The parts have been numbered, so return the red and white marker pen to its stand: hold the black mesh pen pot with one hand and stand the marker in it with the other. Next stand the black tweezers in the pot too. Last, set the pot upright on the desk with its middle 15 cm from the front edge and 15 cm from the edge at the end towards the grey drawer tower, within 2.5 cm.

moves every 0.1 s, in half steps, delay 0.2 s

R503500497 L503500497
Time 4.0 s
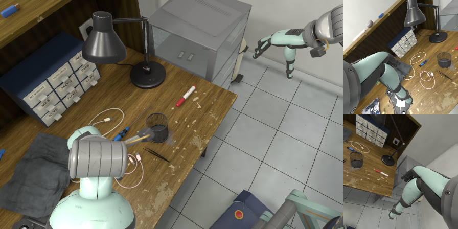C557 R573635379500600500432500573096t515488623i521606624m504606625r487607622e664621381 L459628302500600499568499427096t515512623i521394624m504394625r487393622e476624214

hold
R498500495498500501500
R492502492495500502500
R486504489489498505500 L502498499
R481506482485498506500e486502504
R477508477482500510500e484500503
R472508475478500510500e480504504
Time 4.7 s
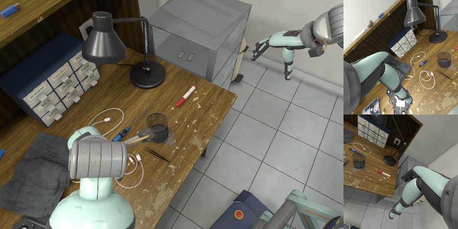C557 R571636378498600496431502572096t515488623i521606624m504606625r487607622e663621382 L459628302500600499568499427096t515512623i521394624m504394625r487393622e476624214

R467512471473500512500e480508504
R463510466469502514500e480506504
R460508463464504513500e474506505
R454506459459504516500e476502504
R451502458454508516500e474506505
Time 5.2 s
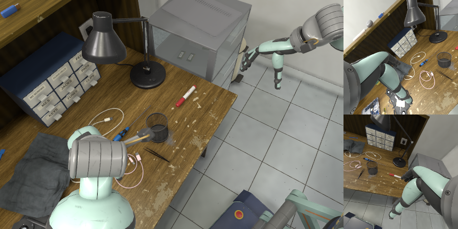C557 R562639370489596473431512571096t515488623i521606624m504606625r487607622e662621382 L459628302500600499568499427096t515512623i521394624m504394625r487393622e476624214

R449496459450512515500e469504505
R448492462444514516500e471504504
R446486467442518517500e471506504
R443478475437522516500e471506504
R441474484435526515500e471506504
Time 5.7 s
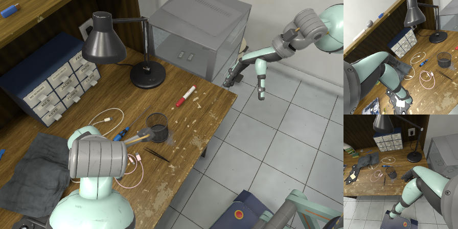C557 R547638357473571435433535566096t515488623i521606624m504606625r487607622e658620382 L459628302500600499568499427096t515512623i521394624m504394625r487393622e476624214

R437472497432530514500e467506504
R438468512429534512500e467508504
R437468532426540511500e464508503
R438472549424544511500e464508503
R437478556422544512500e458522503
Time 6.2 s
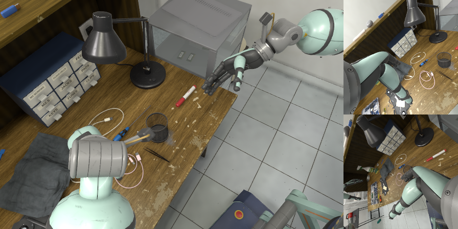C557 R529629354447516417443566549096t515488623i521606624m504606625r487607622e653620383 L459628302500600499568499427096t515512623i521394624m504394625r487393622e476624214

R436488554417542515500e447542504
R436504554411542515500
R445516550407540512500
R458528529399532509500
R469536514391526511500
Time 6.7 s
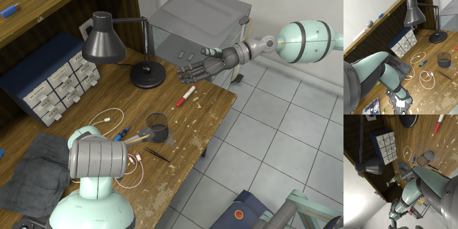C557 R509623371421455458447584509096t515488623i521606624m504606625r487607622e645626383 L459628302500600499568499427096t515512623i521394624m504394625r487393622e476624213

R478550510388522509500
R485566515388522508500e462600477
R493564518389524505500e466578478
R498524520396524506500e466534487
R502486519402522506500e468492497
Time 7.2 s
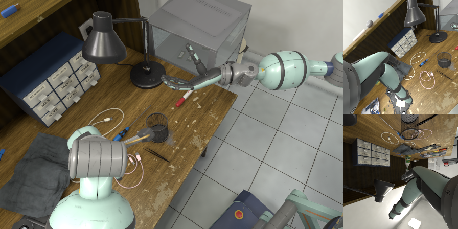C557 R500636381423447537436554445096t515488623i521606624m504606625r487607622e636647381 L459628302500600499568499427096t515512623i521394624m504394625r487393622e476624214

R505478511406520504500e470472502
R507488501409520503500e473468503
R510496493413522501500e473466503
R513504490417524499500e475466502
R520520506422530497500e476476500
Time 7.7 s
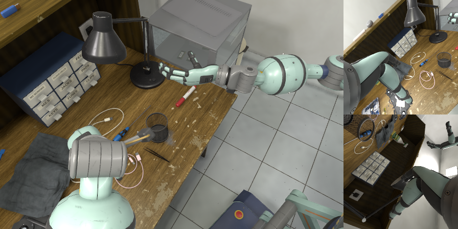C557 R501640387437505578422491438096t515488623i521606624m504606625r487607622e631646380 L459628302500600499568499427096t515512623i521394624m504394625r487393622e476624214

R531534530425540493500e482484499
R539540540431544493500e487486499
R542538532438544492500e488492499
R544536520442542493500e486494497
R541530508447540493500e486494497
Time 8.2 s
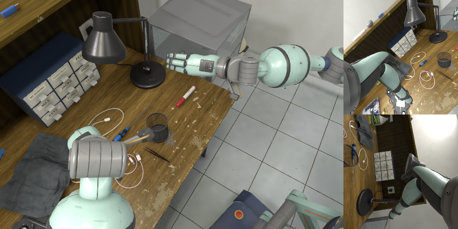C557 R508649392464563569408463486096t515488623i521606624m504606625r487607622e629639381 L459628302500600499568499427096t515512623i521394624m504394625r487393622e476624214

R541526504453540492500e486494497
R539522498457536492500e481492497
R537518495464532492500e486496497
R534514494468528492500e483500496
R531510491473526492500e483498496
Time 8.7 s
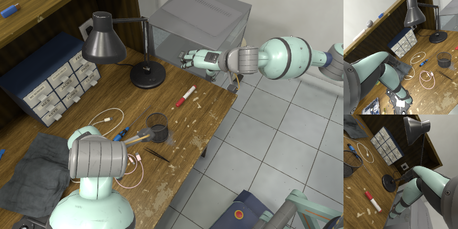C557 R520659394489591541409474533096t515488623i521606624m504606625r487607622e629636381 L459628302500600499568499427096t515512623i521394624m504394625r487393622e476624214

R526508491477522493500e483498496
R522506490482518493500e483498496
R518502492485514496500e486496497
R515500494490510498500e486498497
R509500496495508498500e488504497
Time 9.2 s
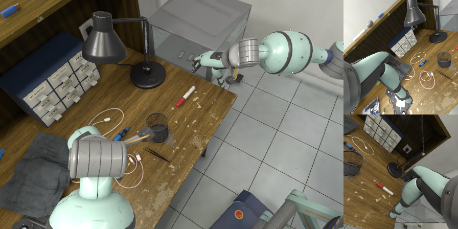C557 R529663391504599514421495561096t515488623i521606624m504606625r487607622e628635381 L459628302500600499568499427096t515512623i521394624m504394625r487393622e476624214

hold
hold
hold
hold
R503498497
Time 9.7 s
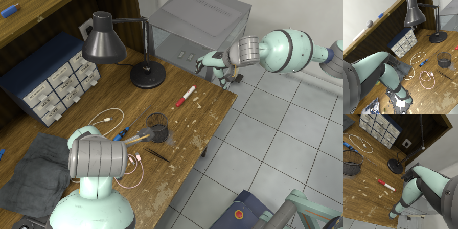C557 R531664391506599508425499566096t515488623i521606624m504606625r487607622e628634381 L459628302500600499568499427096t515512623i521394624m504394625r487393622e476624214

R505496496
hold
hold
hold
hold
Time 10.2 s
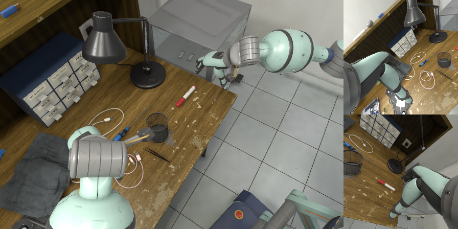C557 R531663390506599509425499566096t515488623i521606624m504606625r487607622e629634381 L459628302500600499568499427096t515512623i521394624m504394625r487393622e476624214

Ri501500500r500492501
Ri502500500m501500500r500462496
Rm502500500r502437471
Ri502500500m502500500r502445450
Rr503471453
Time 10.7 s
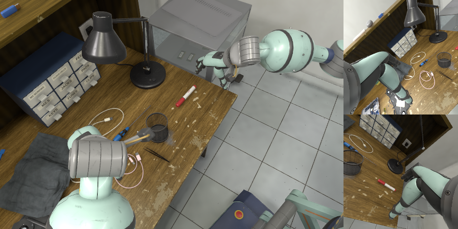C557 R531663391506599509425499566096t515488623i522605624m504606625r487595623e629634381 L459628302500600499568499427096t515512623i521394624m504394625r487393622e476624214

Rr501494471
Rr500500490
Rr500501495
R499502498t500503501i500494501m500497500 L502502499502500499500
R491510500t500507501i500490501m500493500 L503508503505500496500
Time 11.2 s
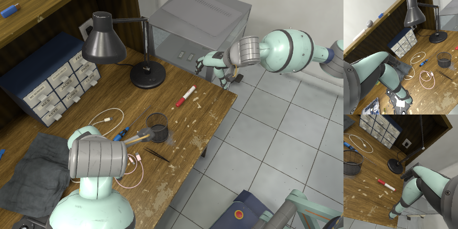C557 R531663391506599509425499566096t515488623i524605624m506606625r490540568e629634381 L459628302500600499568499427096t515512623i521394624m504394625r487393622e476624214

R479524503499498498500t500510501i500488501m500490500 L504518509508498494500
R467538505501496497500t500511501i500489500m500489500 L505530517513496490500
R454552509504496498500t500510500i500489500m500489500 L507542525519494483500
R441566515504496498500t500511500i500489500m500489500 L509554531526494480500
R435574515505496496500t500511500i500489500m500489500 L509562535528494479500
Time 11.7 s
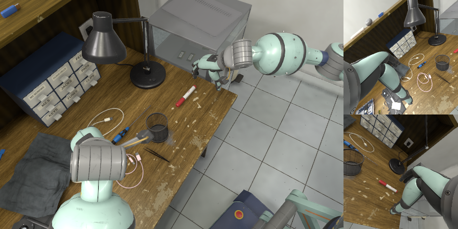C557 R526669391507599509424500564082t515498624i524592626m506597625r490541566e624636380 L460632305505600505569500428096t515512623i521394624m504394625r487393622e476627213

R435578515505496498500t500511500i500489500m500489500 L510566537529492476500
R442576512504494498500t500511500i500495500m500489500 L510566537528492475500
R452568510504496498500t500510500i500495500m500493500 L511566539529492476500
R466558506t500503500i500497500m500495500 L511566539529492476500
R481544502503498501500t500503500m500496500e459514470 L512566536529492476500e509552505
